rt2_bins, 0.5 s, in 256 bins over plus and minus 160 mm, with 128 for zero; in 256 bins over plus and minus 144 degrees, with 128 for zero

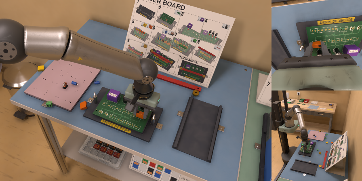R 488 -465 36, 3 0 -100, -1 100 0, 28. Base. Camera -4 -616 760, 61 22 -76, 40 -91 6

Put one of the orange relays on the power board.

0 128 128 125 128 128 128 255 128 128 128
